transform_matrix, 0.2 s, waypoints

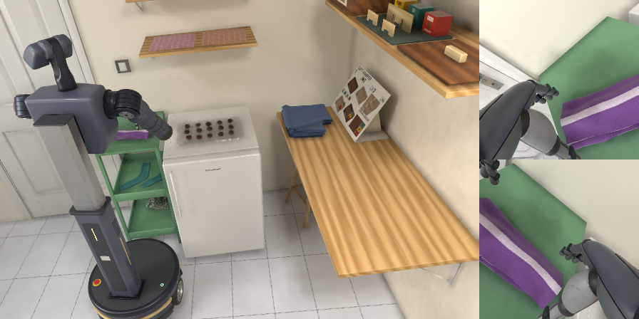R 554 -26 55, -9 -1 -100, 99 13 -9, 96, tips 15 -12 123, 21 106 124, 4 106 126, -12 107 121, -28 105 102. L 552 167 71, -1 0 -100, -99 -13 1, 96, tips 15 12 123, 21 -106 124, 3 -107 125, -13 -107 122, -28 -104 102. Base. Camera -1230 -859 1103, 80 11 -59, 9 -99 -7
right matrix: -0.134 0.986 -0.094 0.554 0.991 0.134 -0.010 -0.026 0.003 -0.094 -0.996 0.055; gripper: 0.096; thumb: 0.015 -0.012 0.123; index: 0.021 0.106 0.124; middle: 0.004 0.106 0.126; ring: -0.012 0.107 0.121; little: -0.028 0.105 0.102
left matrix: 0.132 -0.991 -0.009 0.552 -0.991 -0.132 -0.003 0.167 0.002 0.009 -1.000 0.071; gripper: 0.096; thumb: 0.015 0.012 0.123; index: 0.021 -0.106 0.124; middle: 0.003 -0.107 0.125; ring: -0.013 -0.107 0.122; little: -0.028 -0.104 0.102
base: 0.000 0.000 0.000

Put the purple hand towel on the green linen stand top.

right matrix: -0.123 0.987 -0.104 0.549 0.992 0.122 -0.010 -0.022 0.002 -0.105 -0.994 0.040; thumb: 0.015 -0.012 0.124; middle: 0.004 0.107 0.125; ring: -0.013 0.107 0.121; little: -0.028 0.104 0.103
left matrix: 0.132 -0.991 -0.009 0.553 -0.991 -0.132 -0.003 0.167 0.002 0.009 -1.000 0.070; thumb: 0.015 0.012 0.124; index: 0.021 -0.105 0.124; little: -0.029 -0.104 0.102
